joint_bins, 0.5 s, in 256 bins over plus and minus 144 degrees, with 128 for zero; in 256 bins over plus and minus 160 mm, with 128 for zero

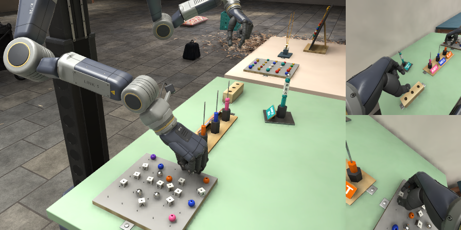R joints 57 36 -77 66 45 -41 -2, 557 -251 18, -2 14 -99, 99 14 0, 11, tips 15 28 124, 15 65 126, 7 43 74, -10 40 66, -21 39 59. L joints 68 24 -35 95 62 -92 -31, 451 302 205, 1 -41 -91, -93 33 -15, 18, tips 15 -23 124, 15 -71 126, 6 -43 74, -10 -40 66, -21 -39 59. Torso joints 705. Base. Camera 824 -792 487, -45 76 -47, 86 51 0

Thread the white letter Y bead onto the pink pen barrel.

128 128 128 128 128 128 128 7 128 132 128 127 123 128 128 128 128 128 128 128 128 128 128 128 128 128 128 128 128 128 48 128 128 128 128 128 128 128 128 128 128 128 128 128 128 128 128 128 128 128
